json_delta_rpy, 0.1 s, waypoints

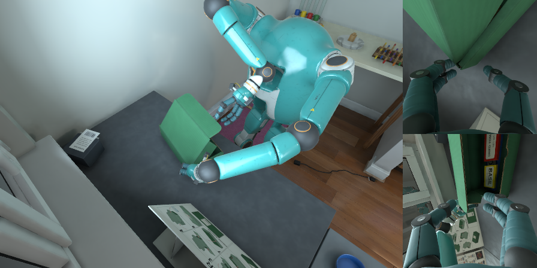R 432 91 224, 78 0 -63, -63 0 -78, 50, tips 0 -34 146, 12 33 147, -12 33 147. L 616 161 51, 1 -50 -87, -59 70 -41, 50, tips 0 34 145, 12 -33 146, -12 -33 147. Base. Camera 816 551 838, -34 -54 -77, -85 53 1

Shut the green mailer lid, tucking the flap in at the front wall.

{"right": {"position": {"x": 12.0, "y": -1.4, "z": 6.4}, "rotation": {"roll": -0.4, "pitch": 10.0, "yaw": 0.2}, "thumb": {"thumb_x": 0.0, "thumb_y": -0.5, "thumb_z": -0.2}, "index": {"index_x": 0.0, "index_y": -0.8, "index_z": -0.1}, "middle": {"middle_x": 0.0, "middle_y": -0.8, "middle_z": -0.1}}, "left": {"position": {"x": -0.6, "y": -0.4, "z": -0.1}, "rotation": {"roll": 0.4, "pitch": -0.1, "yaw": -0.5}, "thumb": {"thumb_x": 0.0, "thumb_y": 0.1, "thumb_z": 0.0}, "middle": {"middle_x": 0.0, "middle_y": 0.5, "middle_z": -0.8}}, "base": {"forward": -0.1, "left": 0.1, "turn_left": 0.0}}
